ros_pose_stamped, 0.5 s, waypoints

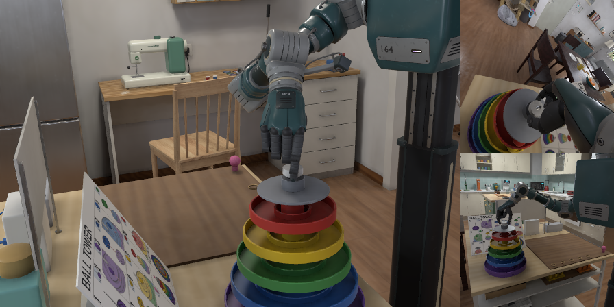R 562 83 297, -1 1 -100, 77 64 0, 22, tips 16 22 124, 14 73 125, 6 45 69, -10 42 63, -21 40 57. Base. Camera 1191 636 616, -62 -71 -33, -74 67 -5
pose: {position: {x: 0.5617, y: 0.0829, z: 0.2969}, orientation: {x: -0.423, y: -0.906, z: -0.003, w: 0.005}}
gripper: {position: 0.0223}
thumb: {thumb_x: 0.0162, thumb_y: 0.0220, thumb_z: 0.1241}
index: {index_x: 0.0142, index_y: 0.0733, index_z: 0.1254}
middle: {middle_x: 0.0062, middle_y: 0.0453, middle_z: 0.0692}
ring: {ring_x: -0.0100, ring_y: 0.0420, ring_z: 0.0626}
little: {little_x: -0.0213, little_y: 0.0404, little_z: 0.0566}
base: {forward: 0.0000, left: 0.0000, turn_left: 0.000}

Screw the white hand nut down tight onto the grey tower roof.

pose: {position: {x: 0.5622, y: 0.0829, z: 0.2968}, orientation: {x: -0.423, y: -0.906, z: -0.003, w: 0.005}}
gripper: {position: 0.0052}
thumb: {thumb_x: -0.0012, thumb_y: 0.0352, thumb_z: 0.1239}
index: {index_x: 0.0324, index_y: 0.0599, index_z: 0.1246}
middle: {middle_x: 0.0062, middle_y: 0.0453, middle_z: 0.0685}
ring: {ring_x: -0.0101, ring_y: 0.0420, ring_z: 0.0622}
little: {little_x: -0.0218, little_y: 0.0404, little_z: 0.0568}
base: {forward: 0.0000, left: -0.0001, turn_left: 0.000}
